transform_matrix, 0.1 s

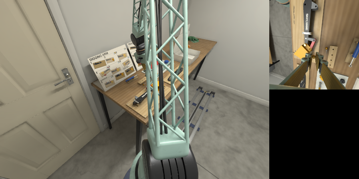R 441 -518 106, -25 -18 -95, 97 -6 -24, 12. Base. Head -49 42. Camera 35 147 659, 49 -56 -67, -75 -66 0
matrix: 0.018 0.969 -0.247 0.441 0.982 -0.063 -0.177 -0.518 -0.187 -0.240 -0.953 0.106; gripper: 0.012
base: 0.000 0.000 0.000
head: -0.856 0.733

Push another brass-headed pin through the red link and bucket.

matrix: 0.301 0.925 -0.233 0.427 0.911 -0.351 -0.215 -0.509 -0.281 -0.148 -0.948 0.115; gripper: 0.000
